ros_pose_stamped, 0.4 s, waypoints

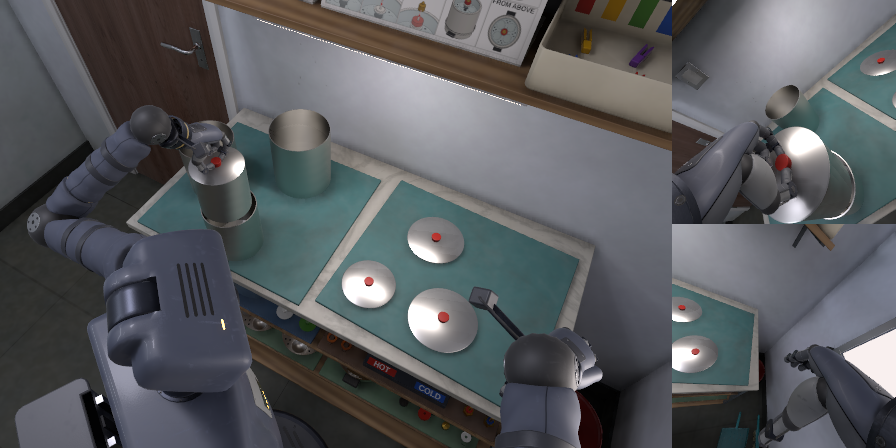R 488 -234 435, 0 0 -100, 100 0 0, 96, tips 15 -12 123, 21 106 124, 4 106 125, -13 107 122, -28 104 102. L 267 507 321, 2 1 -100, -91 -42 -2, 8, tips 18 -30 107, 18 -62 109, 7 -45 63, -10 -43 56, -22 -42 51. Base. Camera 109 -280 1113, 31 51 -80, 86 -52 1
right_pose: {position: {x: 0.4877, y: -0.2336, z: 0.4351}, orientation: {x: -0.707, y: -0.707, z: 0.000, w: 0.000}}
right_gripper: {position: 0.0960}
right_thumb: {thumb_x: 0.0149, thumb_y: -0.0120, thumb_z: 0.1231}
right_index: {index_x: 0.0211, index_y: 0.1056, index_z: 0.1242}
right_middle: {middle_x: 0.0039, middle_y: 0.1063, middle_z: 0.1253}
right_ring: {ring_x: -0.0125, ring_y: 0.1067, ring_z: 0.1216}
right_little: {little_x: -0.0282, little_y: 0.1044, little_z: 0.1022}
left_pose: {position: {x: 0.2670, y: 0.5075, z: 0.3209}, orientation: {x: -0.843, y: 0.538, z: -0.005, w: 0.010}}
left_gripper: {position: 0.0080}
left_thumb: {thumb_x: 0.0180, thumb_y: -0.0305, thumb_z: 0.1068}
left_index: {index_x: 0.0178, index_y: -0.0617, index_z: 0.1086}
left_middle: {middle_x: 0.0066, middle_y: -0.0453, middle_z: 0.0627}
left_ring: {ring_x: -0.0099, ring_y: -0.0431, ring_z: 0.0560}
left_little: {little_x: -0.0219, little_y: -0.0419, little_z: 0.0509}
base: {forward: 0.0000, left: 0.0000, turn_left: 0.000}

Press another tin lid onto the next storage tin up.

right_pose: {position: {x: 0.4872, y: -0.2344, z: 0.4352}, orientation: {x: -0.707, y: -0.707, z: 0.000, w: 0.000}}
left_pose: {position: {x: 0.2685, y: 0.5096, z: 0.2012}, orientation: {x: -0.843, y: 0.538, z: -0.012, w: 0.018}}
left_gripper: {position: 0.0000}
left_thumb: {thumb_x: 0.0190, thumb_y: -0.0494, thumb_z: 0.0968}
left_index: {index_x: 0.0223, index_y: -0.0418, index_z: 0.0949}
left_middle: {middle_x: 0.0066, middle_y: -0.0446, middle_z: 0.0632}
left_ring: {ring_x: -0.0100, ring_y: -0.0434, ring_z: 0.0560}
left_little: {little_x: -0.0215, little_y: -0.0419, little_z: 0.0509}
